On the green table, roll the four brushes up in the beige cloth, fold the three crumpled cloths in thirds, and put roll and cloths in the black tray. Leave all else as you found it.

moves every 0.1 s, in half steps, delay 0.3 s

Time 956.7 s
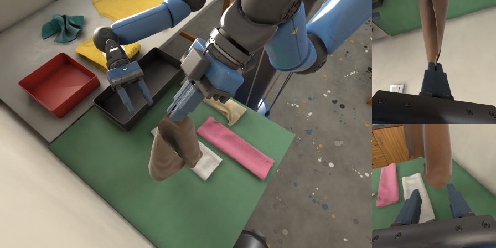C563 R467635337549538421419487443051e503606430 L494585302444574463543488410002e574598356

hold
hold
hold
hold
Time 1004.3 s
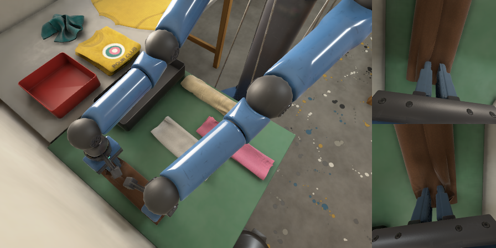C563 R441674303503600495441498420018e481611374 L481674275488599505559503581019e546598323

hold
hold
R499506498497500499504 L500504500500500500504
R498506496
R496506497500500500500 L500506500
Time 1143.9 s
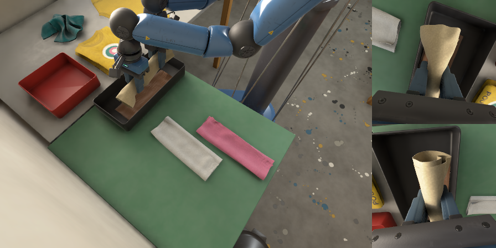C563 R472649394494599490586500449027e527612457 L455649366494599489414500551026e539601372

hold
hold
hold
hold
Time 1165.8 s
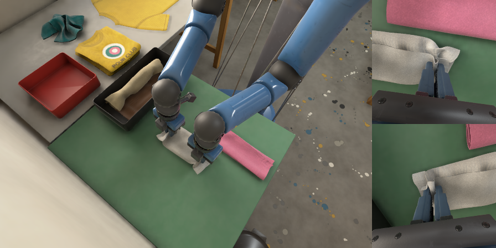C563 R486673336500600500576500435010e515599409 L514673312500600500576500435009e575625363

L502504501
L500504500500500500494
L503504499
L504504498500500500505
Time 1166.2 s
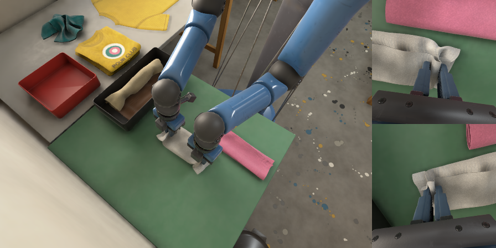C563 R486673336500600500576500435010e515599409 L514674312500600500576500435019e575625363

L504504498500500500505
L504504498500500500503
L505504496
L508504496501500498508
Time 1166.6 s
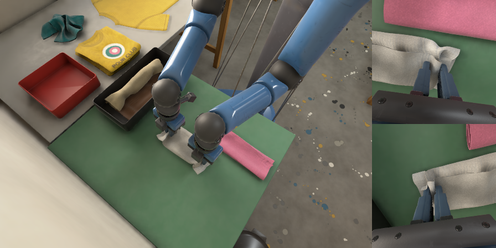C563 R486673336500600500576500435010e515599409 L514674312500600500576500435020e575625363

L507504497
L505504496500500500505
L505502496
L507502497501498498505
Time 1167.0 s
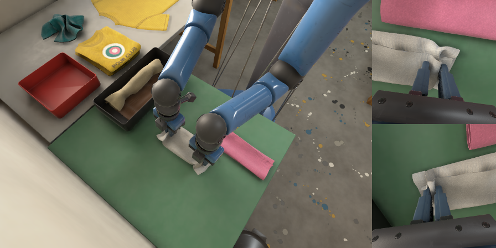C563 R486673336500600500576500435010e515599409 L515674311500600500576500435028e575625363

L507504497
L505504496500500500504
L505504496
L505504496500500500505
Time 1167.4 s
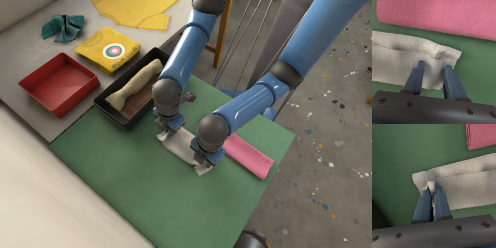C563 R486673336500600500576500435010e515599409 L516675311500600500576500436037e575625363

L505504496
L506504494500500500506
L508504496
hold
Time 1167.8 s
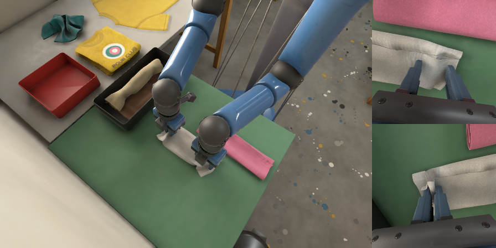C563 R486673336500600500576500435010e515599409 L517675310500600500577500436046e576625363

L504504498
hold
hold
hold
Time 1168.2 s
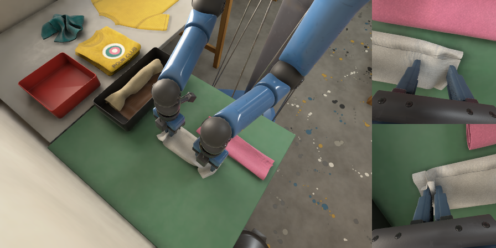C563 R486673336500600500576500435010e515599409 L518675309500600500577500436051e576625363

hold
L500496500
L500492500
L499486502500502500500
L497480501
L497482501
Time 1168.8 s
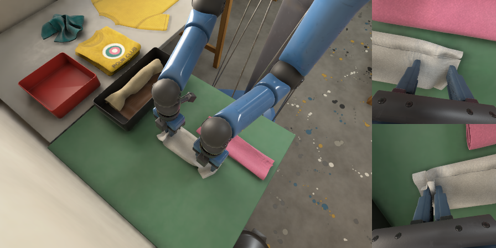C563 R486673336500600500576500435010e515599409 L518674309500600500577500436052e576625363

L499486502
hold
hold
hold
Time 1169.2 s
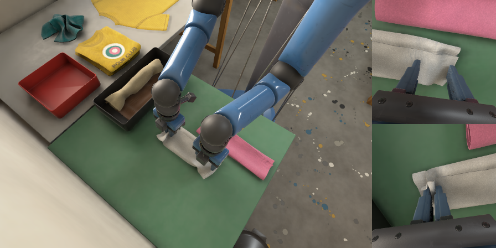C563 R486673336500600500576500435010e515599409 L518671309500600500576500435052e575625363

L501502503500500500503
L499506504500500500504
L498508506
L498508506500502500505
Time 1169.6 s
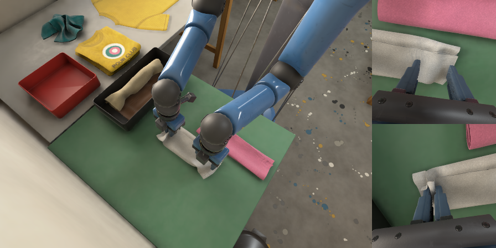C563 R486673336500600500576500435010e515599409 L518670309500600500576500435052e575625363

L501506506
L501506503
hold
hold
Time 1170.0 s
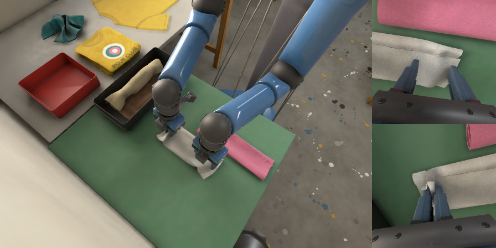C563 R486673336500600500576500435010e515599409 L517672311500600500575500434057e576625363

hold
L502500501
L502502501
L500504500
L500506500
L500506500
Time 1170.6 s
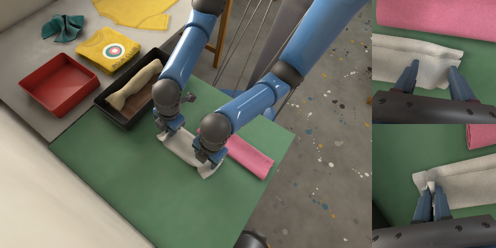C563 R486673336500600500576500435010e515599409 L518673311500600500575500434057e576626364

L500506500
L499506502500500500495
L498506503
L497506505500500500490
